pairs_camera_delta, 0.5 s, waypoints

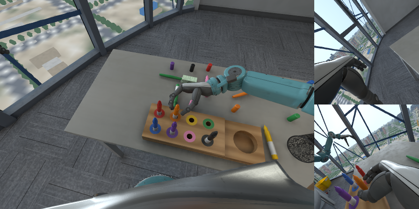R 73 15 497, -56 82 -11, -78 -47 42, 31, tips 15 24 124, 21 70 125, 4 70 125. L -487 -116 422, 0 38 93, 1 93 -38, 96, tips 15 12 123, 21 -106 124, 4 -106 125. Base. Head -10 60. Camera 525, 0 -51 -86

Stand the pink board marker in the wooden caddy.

R: position x=+8 y=-19 z=-8 rotation rx=-1.0 ry=+3.4 rz=+0.9 grip=-4 thumb thumb_x=+0 thumb_y=+3 thumb_z=+0 index index_x=+0 index_y=-2 index_z=+0 middle middle_x=+0 middle_y=-1 middle_z=+0 | L: position x=+0 y=+0 z=+0 | base forward=+0 left=+0 turn_left=+0.0
